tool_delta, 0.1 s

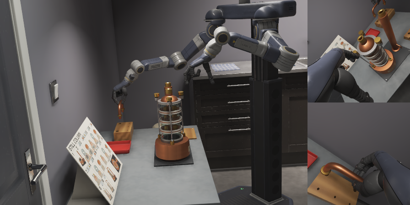R -244 539 2211, -4 100 0, -100 -4 2, 12, tips 15 33 123, 24 60 125, 6 60 124, -10 40 59, -21 40 53. L 187 351 1727, 0 100 0, 93 0 -37, 96, tips 15 12 123, 24 -106 124, 6 -106 125, -10 -41 66, -21 -39 60. Base. Camera 753, -2 24 97, 100 8 0

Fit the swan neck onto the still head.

R520469461501500500488t503527489i497485494m500488494r500501499l500500499 L499500500t500500499i500500500m500500500r500500499l500500500 B500500500
